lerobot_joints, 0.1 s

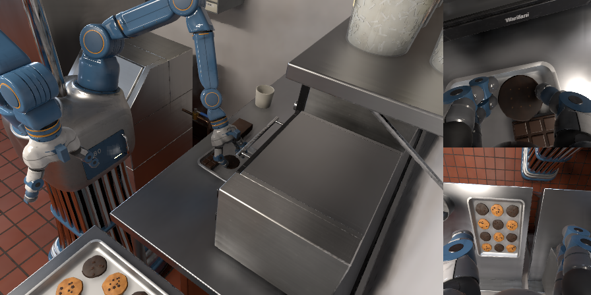R joints -3 14 -8 105 -21 61 -85, 430 -272 315, 0 0 -100, 0 100 0, 115, tips 0 -72 116, 15 70 117, -15 70 117. L joints 20 47 4 110 21 -13 32, 549 247 67, 53 -9 -84, -20 -98 -2, 50, tips 0 36 116, 15 -33 117, -15 -40 117. Torso joints 322. Camera 980 -496 853, -41 63 -66, 81 58 6
{"right_j1.pos": -2.8, "right_j2.pos": 13.8, "right_j3.pos": -8.3, "right_j4.pos": 104.8, "right_j5.pos": -20.6, "right_j6.pos": 61.3, "right_j7.pos": -85.4, "right_grip.pos": 100, "right_thumb_x.pos": 0.0, "right_thumb_y.pos": -71.7, "right_thumb_z.pos": 115.7, "right_index_x.pos": 15.3, "right_index_y.pos": 70.5, "right_index_z.pos": 117.4, "right_middle_x.pos": -15.3, "right_middle_y.pos": 70.5, "right_middle_z.pos": 117.4, "left_j1.pos": 20.2, "left_j2.pos": 46.9, "left_j3.pos": 4.1, "left_j4.pos": 110.1, "left_j5.pos": 21.0, "left_j6.pos": -12.7, "left_j7.pos": 31.9, "left_grip.pos": 44, "left_thumb_x.pos": 0.0, "left_thumb_y.pos": 36.0, "left_thumb_z.pos": 115.9, "left_index_x.pos": 14.8, "left_index_y.pos": -33.4, "left_index_z.pos": 116.6, "left_middle_x.pos": -15.4, "left_middle_y.pos": -40.1, "left_middle_z.pos": 117.3, "t1.pos": 322.1}

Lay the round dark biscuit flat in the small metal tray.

{"right_j1.pos": -2.8, "right_j2.pos": 13.8, "right_j3.pos": -8.3, "right_j4.pos": 104.7, "right_j5.pos": -20.6, "right_j6.pos": 61.3, "right_j7.pos": -85.4, "right_grip.pos": 100, "right_thumb_x.pos": 0.0, "right_thumb_y.pos": -71.6, "right_thumb_z.pos": 115.8, "right_index_x.pos": 15.3, "right_index_y.pos": 70.4, "right_index_z.pos": 117.4, "right_middle_x.pos": -15.3, "right_middle_y.pos": 70.4, "right_middle_z.pos": 117.4, "left_j1.pos": 21.1, "left_j2.pos": 48.3, "left_j3.pos": 4.8, "left_j4.pos": 109.5, "left_j5.pos": 20.3, "left_j6.pos": -13.3, "left_j7.pos": 31.9, "left_grip.pos": 31, "left_thumb_x.pos": 0.0, "left_thumb_y.pos": 33.6, "left_thumb_z.pos": 115.2, "left_index_x.pos": 14.8, "left_index_y.pos": -33.3, "left_index_z.pos": 116.6, "left_middle_x.pos": -14.8, "left_middle_y.pos": -36.4, "left_middle_z.pos": 117.2, "t1.pos": 322.1}
